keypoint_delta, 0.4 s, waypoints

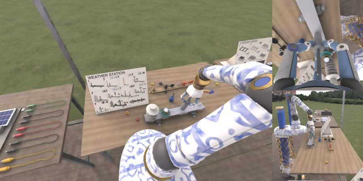R 345 597 404, -1 100 1, -61 0 -79, 25, tips 0 -19 146, 19 12 146, -18 10 146. Base. Head -14 50. Camera 756, 0 77 64, 100 0 0

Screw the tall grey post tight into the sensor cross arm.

R500506498491500488509500512t500520490i476483484m524487486 B500500500 E501500
